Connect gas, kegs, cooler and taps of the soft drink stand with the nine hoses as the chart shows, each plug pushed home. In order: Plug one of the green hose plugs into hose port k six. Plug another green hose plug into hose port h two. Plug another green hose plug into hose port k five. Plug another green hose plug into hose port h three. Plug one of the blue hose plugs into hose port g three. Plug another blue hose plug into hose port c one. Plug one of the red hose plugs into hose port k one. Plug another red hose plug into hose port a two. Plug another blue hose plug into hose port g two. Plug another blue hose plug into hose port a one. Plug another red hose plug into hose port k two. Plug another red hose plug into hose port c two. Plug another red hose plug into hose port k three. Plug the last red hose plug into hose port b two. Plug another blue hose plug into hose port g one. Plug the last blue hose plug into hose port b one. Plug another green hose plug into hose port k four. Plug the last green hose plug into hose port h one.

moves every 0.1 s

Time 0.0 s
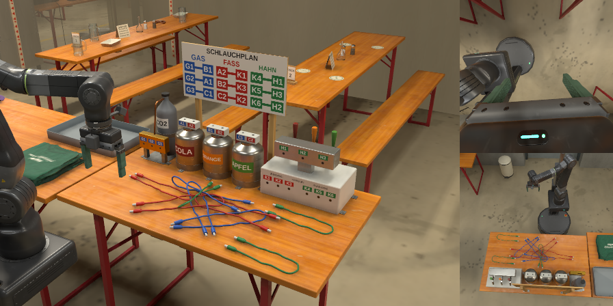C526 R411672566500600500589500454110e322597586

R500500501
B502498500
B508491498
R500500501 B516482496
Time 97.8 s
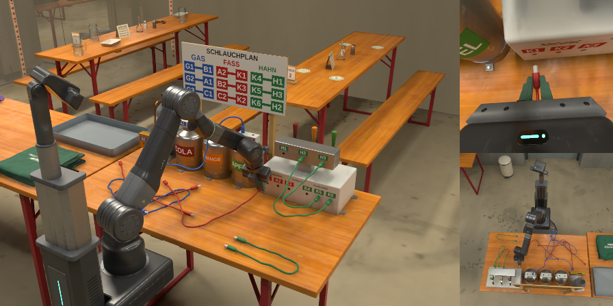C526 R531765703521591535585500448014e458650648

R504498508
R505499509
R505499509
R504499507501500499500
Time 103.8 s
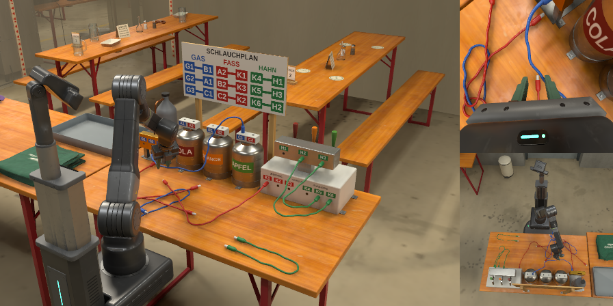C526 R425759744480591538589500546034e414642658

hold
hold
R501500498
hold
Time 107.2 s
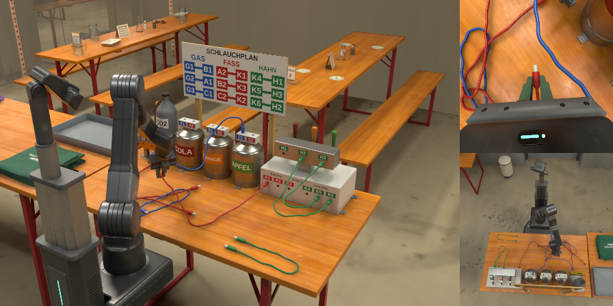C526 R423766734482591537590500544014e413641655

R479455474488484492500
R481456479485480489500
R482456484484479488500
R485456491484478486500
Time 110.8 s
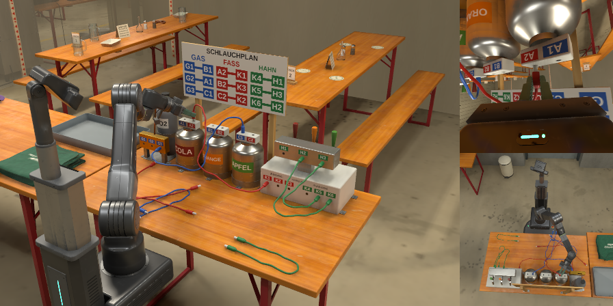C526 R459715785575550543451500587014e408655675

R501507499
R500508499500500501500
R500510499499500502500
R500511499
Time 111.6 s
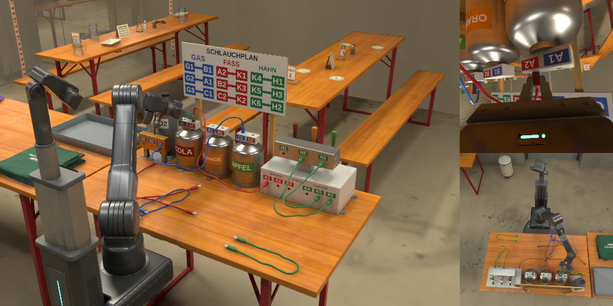C526 R459719785576549543451500587014e408656676

hold
hold
R500507499498500502500
R500503499499500501500
R500500499499500500500
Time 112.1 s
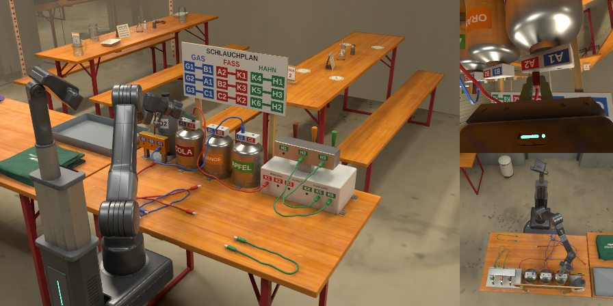C526 R459719785576549543450500587014e408656676

R500497499
R500497499500500500500
hold
hold
R500497499501500500515
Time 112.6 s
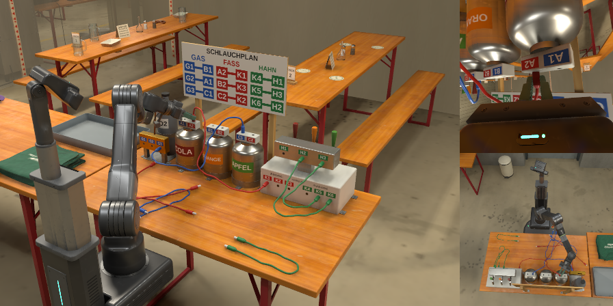C526 R459719785576549543451501587014e408656676

hold
hold
hold
hold
hold
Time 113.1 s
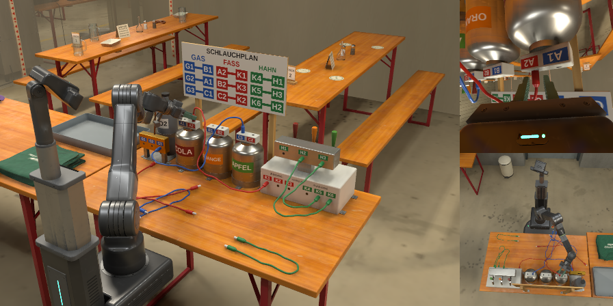C526 R459718785576549543451500587029e408656676

hold
hold
R501499497
hold
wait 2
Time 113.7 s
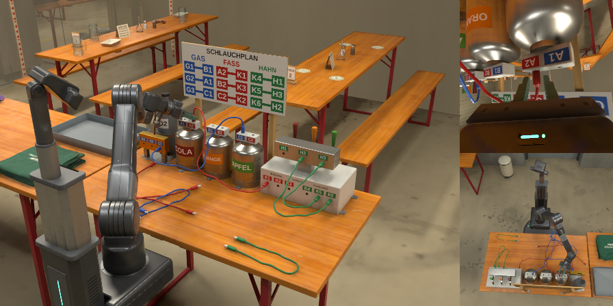C526 R459718785576549543451500587029e408656675

R490493493500500500540
R478485486500500500540
R466478476500500500540
R462476468501501501540
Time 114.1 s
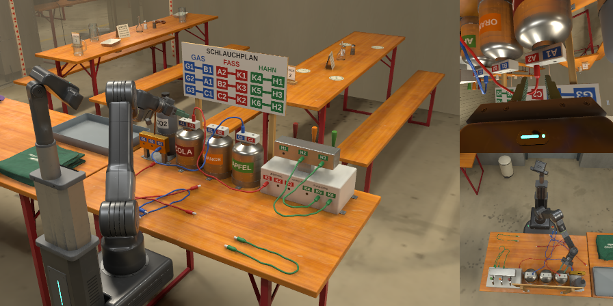C526 R450713780576549543451500587035e404651670

R463480461505505506540
R468486458509511512540
R474492460513517517525
R478495464515521521500
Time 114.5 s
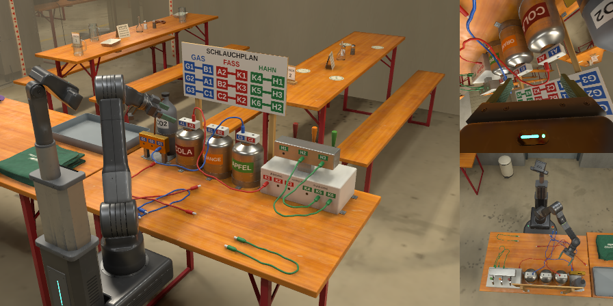C526 R435706762573556538469478592100e399641656

R481497467515523522500
R482497468515524521500
R483498469515525521500
R484498470514525521500
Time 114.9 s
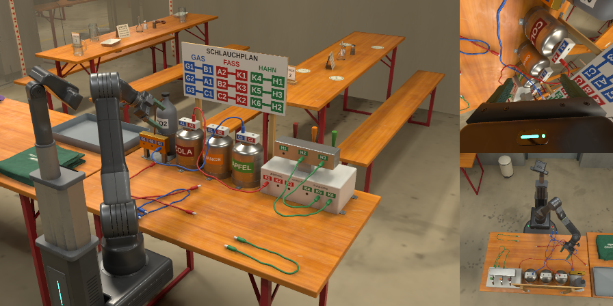C526 R428706751567569529506456590100e397637647

R484499471513526521500
R484500471512527520500
R485501471511528519500
R485502471509528519500
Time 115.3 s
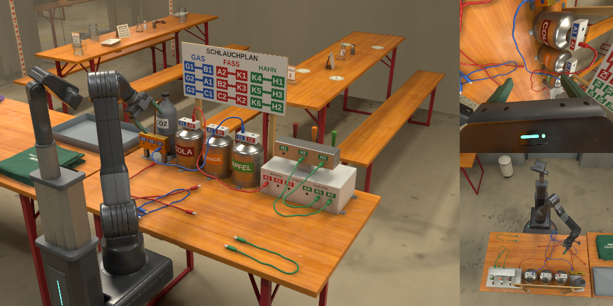C526 R420706737552583519557449565100e398633639

R485503472508528518500
R485503472507528518500
R485504470506529517500
R486506469504530517500
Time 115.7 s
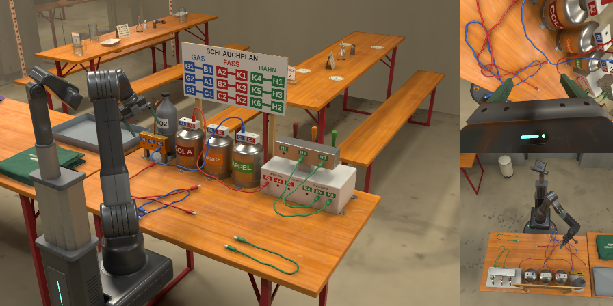C526 R413708725536593509589463528100e400630632

R485507469503530517500
R486508469502530516500
R486512467500531515500
R487515468498531515500
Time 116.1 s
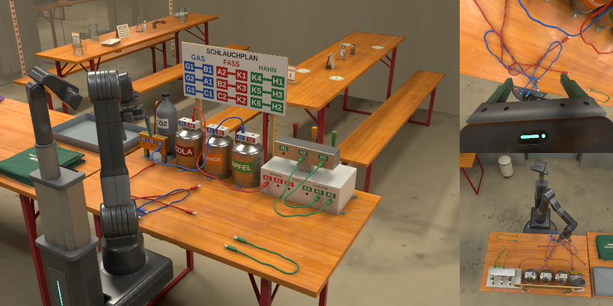C526 R407712714518598501598482489100e402628625

R490522472497529514500
R494529478496527513500
R499530486496521510500
R502526493496514507500
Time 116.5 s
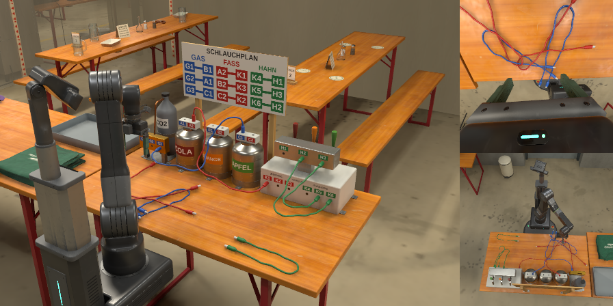C526 R404724704497600493587499451100e404628623

R502515497498507504500
R501505499
hold
hold
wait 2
